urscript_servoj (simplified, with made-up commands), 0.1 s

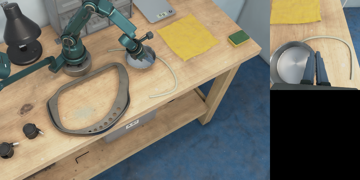R joints -20 23 112 51 24 103, 313 166 72, 33 46 -83, 80 -59 -1, 4. Camera 662 -642 1194, -25 47 -84, 86 51 4
servoj([-0.3517, 0.4019, 1.9481, 0.8875, 0.4221, 1.8045])
rq_move(242)

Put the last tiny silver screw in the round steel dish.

servoj([-0.3430, 0.3548, 2.1373, 1.2364, 0.4059, 1.3503])
rq_move(238)
